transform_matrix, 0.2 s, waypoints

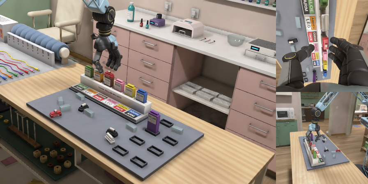R 771 337 1038, 11 6 -99, 95 30 12, 48, tips 0 -37 176, 30 34 178, 0 34 178, -30 34 178. Camera 172 -1129 1692, 43 79 -44, 89 -44 8
matrix: -0.302 0.947 0.106 0.771 0.953 0.297 0.057 0.337 0.023 0.118 -0.993 1.038; gripper: 0.048; thumb: 0.000 -0.037 0.176; index: 0.030 0.034 0.178; middle: 0.000 0.034 0.178; ring: -0.030 0.034 0.178

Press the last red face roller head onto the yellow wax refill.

matrix: -0.002 0.995 0.099 0.720 1.000 0.001 0.014 0.321 0.014 0.099 -0.995 1.048; gripper: 0.052; thumb: 0.000 -0.039 0.176; index: 0.030 0.037 0.178; middle: 0.000 0.036 0.178; ring: -0.030 0.037 0.178
